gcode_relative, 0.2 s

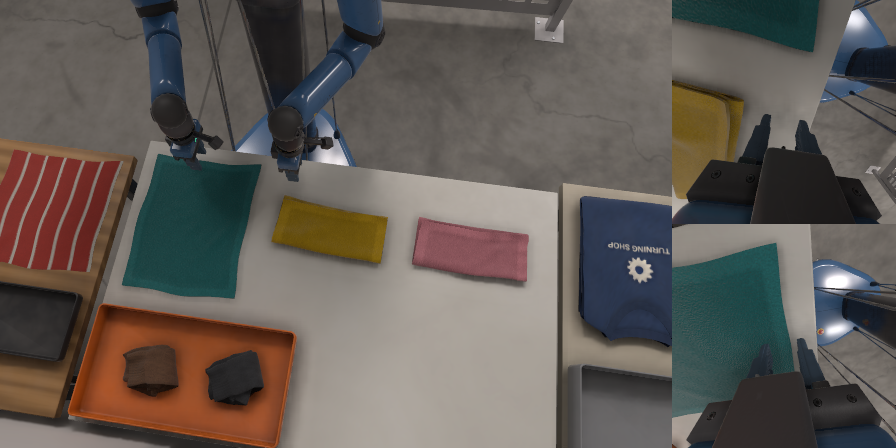R 288 -136 878, 2 0 -100, -100 0 -2, 37. L 285 121 878, 2 0 -100, -100 0 -2, 37. Base. Camera 797 319 2039, -31 -6 -95, -14 99 -1

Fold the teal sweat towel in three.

M100 (base) 0.1 -9.1 0.0
